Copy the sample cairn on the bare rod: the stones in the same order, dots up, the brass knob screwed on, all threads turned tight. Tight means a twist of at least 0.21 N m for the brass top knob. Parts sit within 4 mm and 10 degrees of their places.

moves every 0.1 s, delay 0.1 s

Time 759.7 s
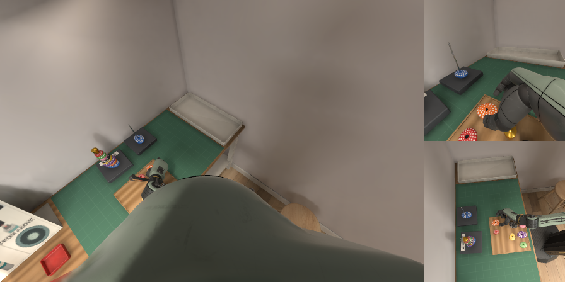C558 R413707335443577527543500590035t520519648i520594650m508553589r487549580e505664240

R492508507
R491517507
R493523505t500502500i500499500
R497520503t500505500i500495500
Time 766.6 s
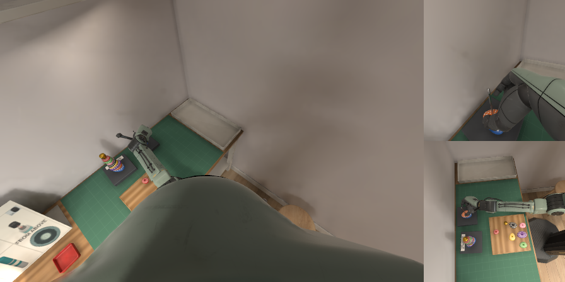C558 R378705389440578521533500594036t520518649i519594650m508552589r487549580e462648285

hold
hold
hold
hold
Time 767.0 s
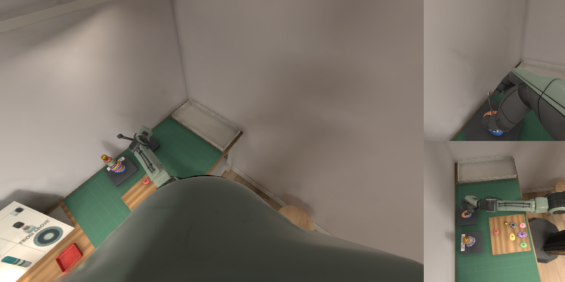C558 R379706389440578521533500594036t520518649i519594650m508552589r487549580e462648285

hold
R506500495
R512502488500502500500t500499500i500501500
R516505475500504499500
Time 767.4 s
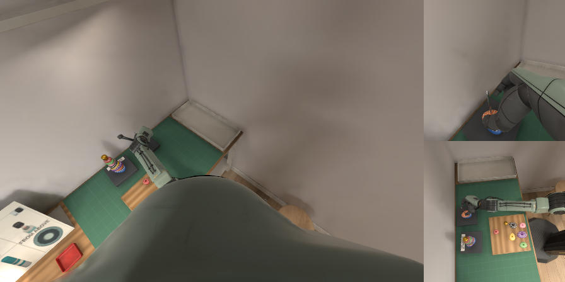C558 R381707387441578521534500594036t520518649i519594650m508552589r487549580e465651282

R518507464500506499500i500501500
R519509456500508499500
R518510452499509499500
R518511451499509499500
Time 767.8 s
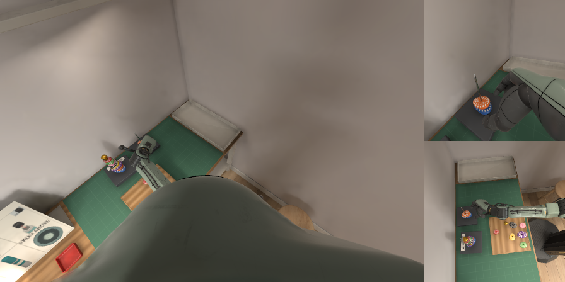C558 R390711369445579527545500590037t520517649i519595650m508552589r487549580e474658267

R518510452499509499500
R518510451499509498500
R518510451499508498500
R518510451499508499500
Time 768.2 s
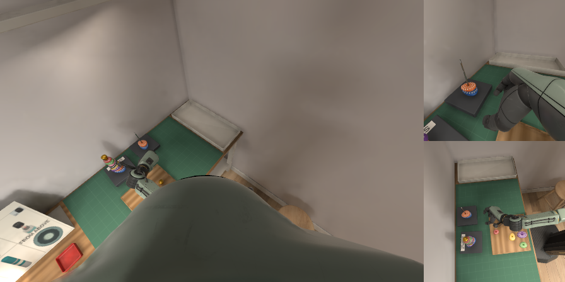C558 R399715347451580534556500583037t520517649i519595650m508552589r487549580e484662254

R518510451499509499500
R519509452498509499500
R519509452498508499500
R520510452498508498500
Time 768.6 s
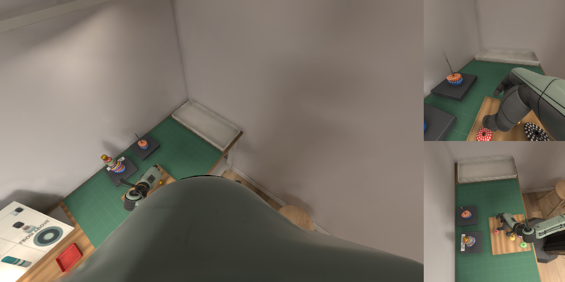C558 R408719326457581539567500574037t520517649i519595650m508552589r487549580e493664247

R520510452498508498500
R520509452498508499500
R520509453498508499500
R521509452498508498500
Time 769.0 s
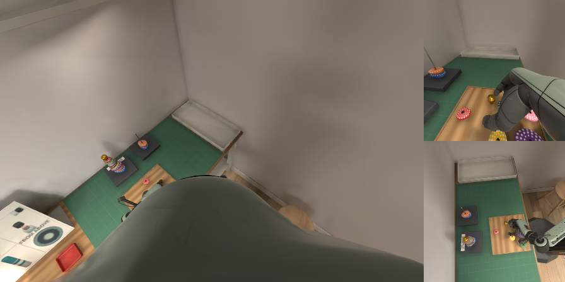C558 R417723305464583543576500565037t520517649i519595650m508552589r487549580e501664244

R520508453498508499500
R519508455497508499500
R517508460497507499500
R513506471498505499500
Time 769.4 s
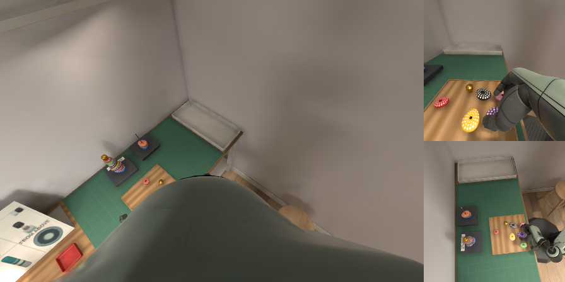C558 R426726285470584545583500556037t520517649i519595650m508552589r487549580e504664245

R508504482498503499500
R504502491
R501501497
hold
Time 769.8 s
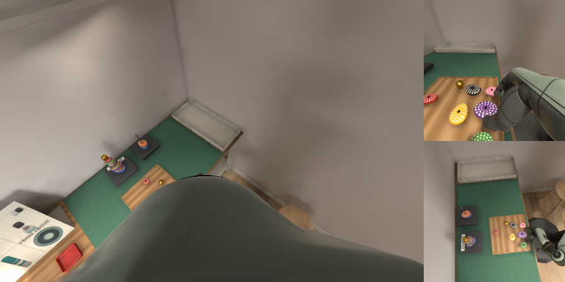C558 R429727280471585545585500553037t520517649i519595650m508552589r487549580e505664245

hold
R498503506
R497508511
R498517511
R498523508t500502500i500498500
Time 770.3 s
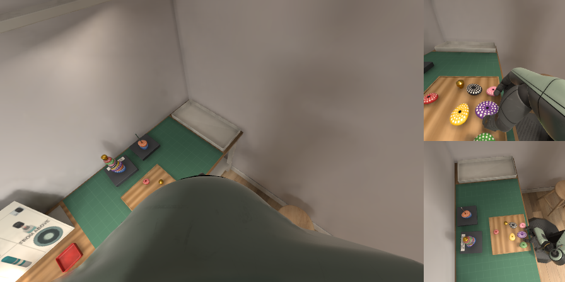C558 R428730283472585545585500553037t520517649i519595650m508552589r487549580e503664245

R499519504t500505500i500495500
R500512501
R501506500500500500500t500499500i500495500
R501502500t499499500i500495500
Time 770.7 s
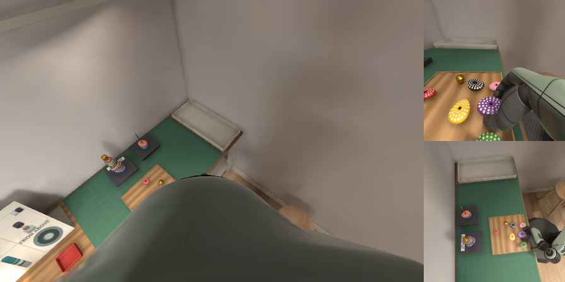C558 R428737285472585545585500553033t520520649i519591650m508552589r487549580e501664245

Rt499503500i500498500
Rt500513499i501491499m500500498r500500498
Rt501520497i502484497m500500496r500500496
Rt501522496i502481496
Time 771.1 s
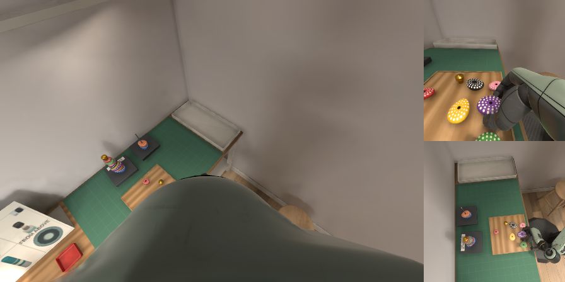C558 R428737285472585545585500553031t520520649i520589650m508552588r487549579e501664245

Rt501523496i503479496m500500496r500500496
Rm500500496r500500497
R500499500m500500496r500500497
R500498500m500500496r500501497
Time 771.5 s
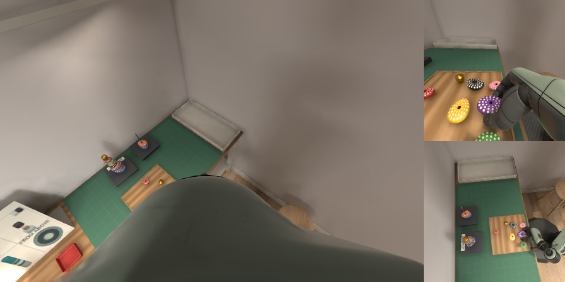C558 R428737285472585545585500553030t520521649i520588650m508552583r487549574e501664245

R500496501
R498491504m500500496r500501497
R496487508500498500500
R492481517500496500500m500501497r500501497
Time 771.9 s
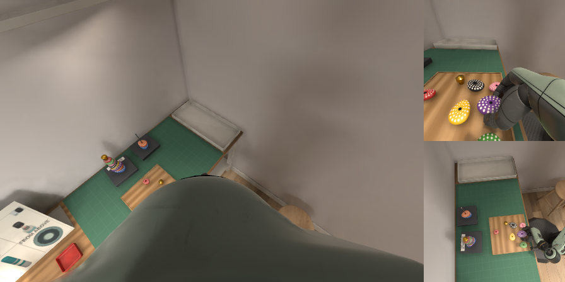C558 R427734286472585544584500554030t519522649i520588650m508552578r487550570e502664245

R487477526500495500500
R483475534501494500500
R481475539501493500500t503522495m500501500r500501499
R481476541501492500500
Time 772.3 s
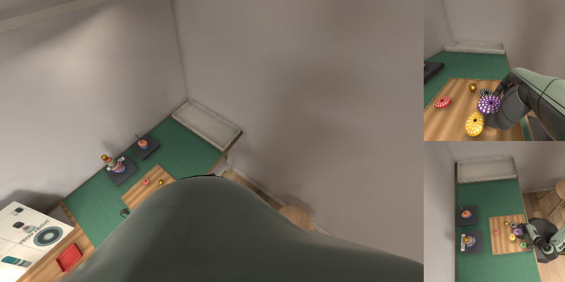C558 R421725298468585541579500561030t519522649i520588650m508553576r487551568e500664244

R480476542501492501500
R480476543501492501500
R480477543501491500500
R480478543501491500500
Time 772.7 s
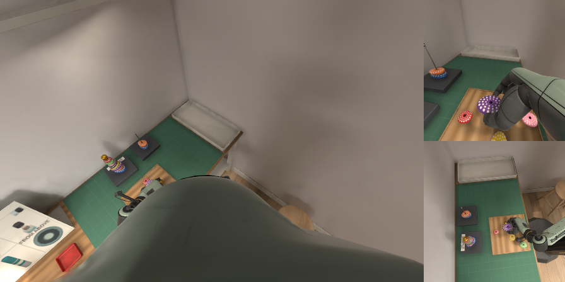C558 R412714317463585536571501570030t520522649i520589650m508554576r487552567e494664246

R480478543502492501500
R479478543502492501500
R479478544501492500500
R480479544501491500500
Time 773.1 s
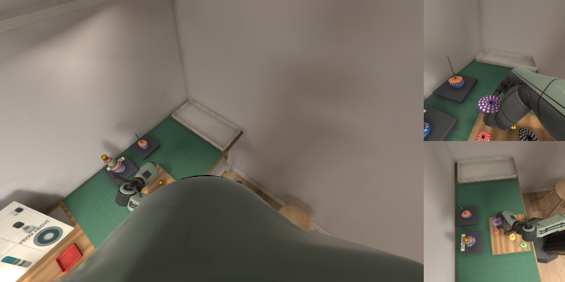C558 R402705336458585532561500579030t520522649i520589650m508554576r487552567e485663252

R480480545501491501500
R480480545501492501500
R480479545501491500500
R481480545500491500500
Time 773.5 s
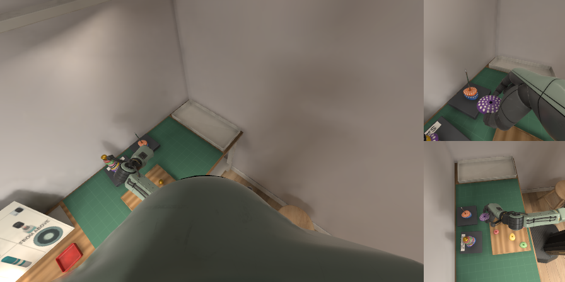C558 R393697356454585526550500587030t520522649i520589650m508554576r487552567e475659263

R481481546500491501500
R480482546501491501500
R481484545501491501500
R483486541500492501500
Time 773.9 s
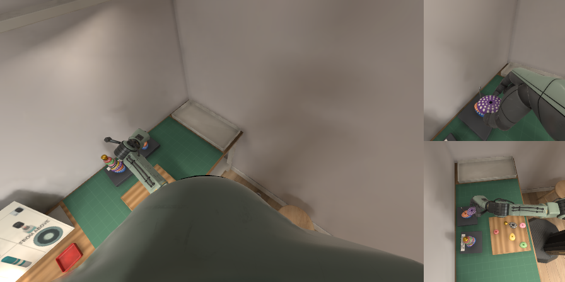C558 R384689376451585519537500593030t520522649i520589650m508554576r487552567e465652278

R485490536500493500500
R489496526501495500500
R494500515501497501500
R498501506
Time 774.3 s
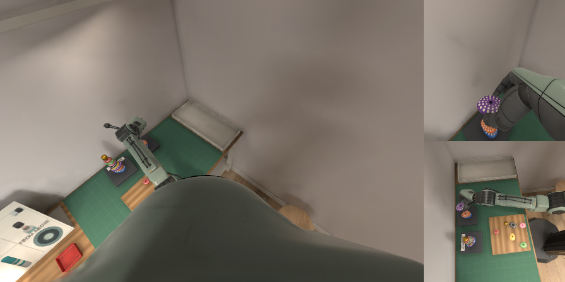C558 R379687389450585514528500596030t520522649i520589650m508554576r487552567e460646287

hold
hold
hold
hold
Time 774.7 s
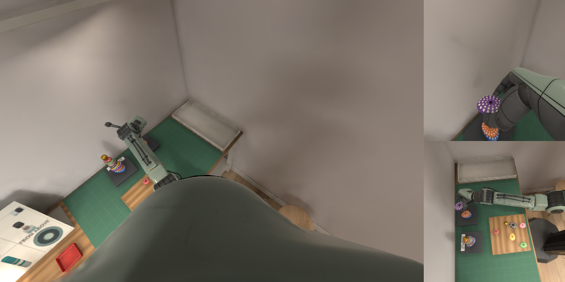C558 R378687390449585515527500596030t520522649i520589650m508554576r487552567e460646288

hold
R500503498
R501506496
R501508497
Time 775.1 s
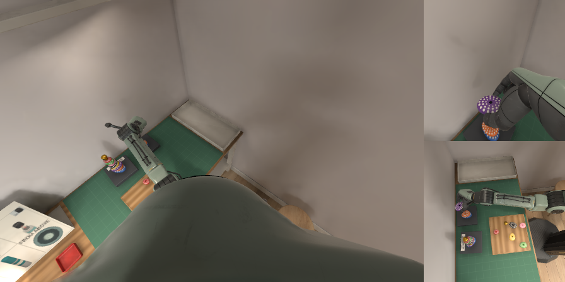C558 R378689389449585514528500596030t520522649i520589650m508554576r487552567e460646287

R500508499
R500509500
R500512500
R500520500
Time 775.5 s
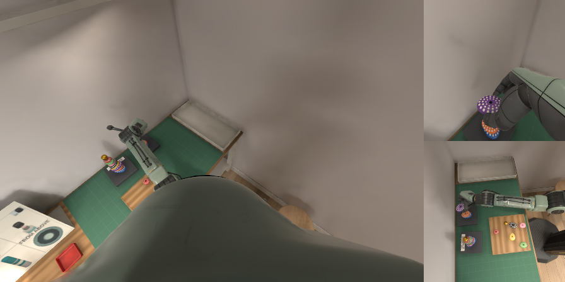C558 R378693389449585514527500596030t520522649i520589650m508554576r487552567e461647287

R501528500
R501537500
R501543500
R500541500
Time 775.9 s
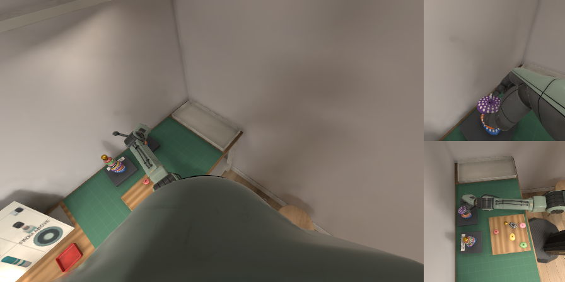C558 R378710389449585514527500596030t520522649i520589650m508554576r487552567e459645288

R500534500t501516498i502484497
R500524500t500505499i500494499
R501514500t500499500i500501500
R501505499
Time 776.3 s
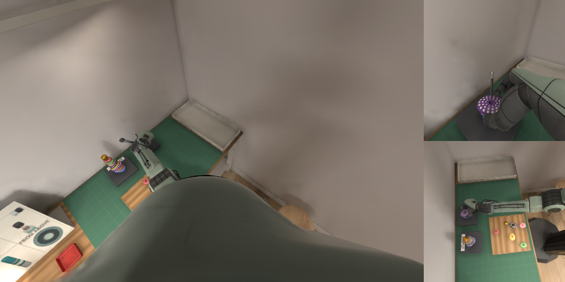C558 R378721389449585514527500596032t520520649i519590650m508554576r487552567e456642292

hold
R500500500t500499500i500501500
Rt500497500i500503500
Rt500494500i500506500m500499504r500499503
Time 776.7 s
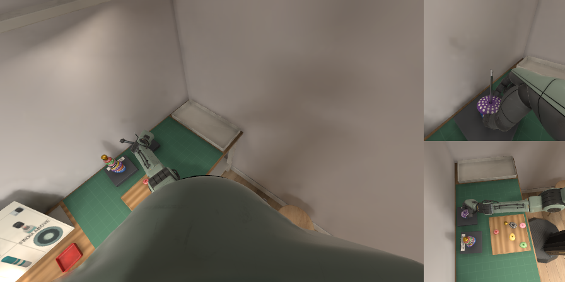C558 R378721389449585515527500596035t520519649i520592650m508554576r487552567e456641292

Rt500496500i500505500m500500507r500499506
Rt500499500i500502500m500500507r500499506
R504499499m500500507r500499507
R511497498500499500500t499501500m500499506r500499506
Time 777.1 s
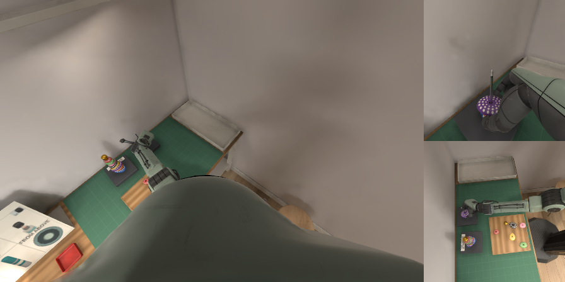C558 R379721389449585515527500596040t520516649i520596650m508553584r487550574e457642291

R518495494500497500500t499504500i500497500m500499505r500498505
R522495487500493501500t500502500i500498500r500499503
R524496483500491501500t500508499i500492499m500500499r500499500
R524497474500488501500t500502500i500497500m500500501r500500501
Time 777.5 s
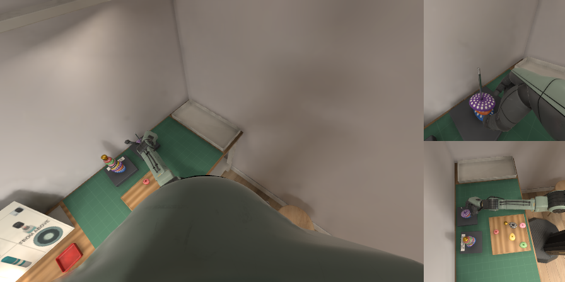C558 R388719384448585510519500598034t520519649i520593650m508552589r487548579e468651283

R522499463500484502500t500504500i500495500m500500501r500501500
R520501455500482502500t500499500i500501500r500500501
R518501451500482502500i500501500
R516503450500482503500
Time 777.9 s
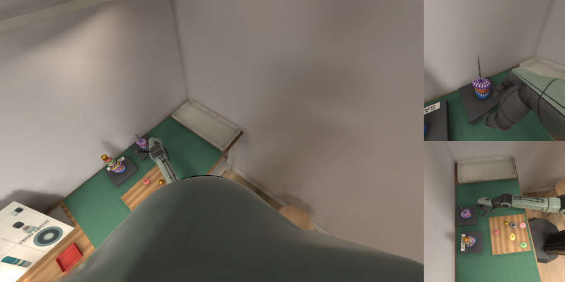C558 R397719365445584497494500600031t520521648i520590650m508552590r487548580e483660267

R514505449499481503500
R513505450499481503500
R513506450498481502500
R513507449498481502500
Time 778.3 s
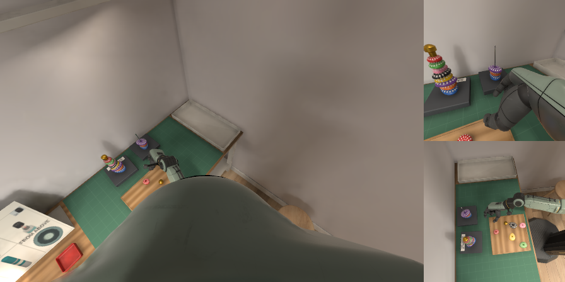C558 R403721341446582481466500594032t520521648i520591650m508552590r487548580e493663253

R513507450498481503500
R513508450498481502500
R513509450498481502500
R513510453497481502500
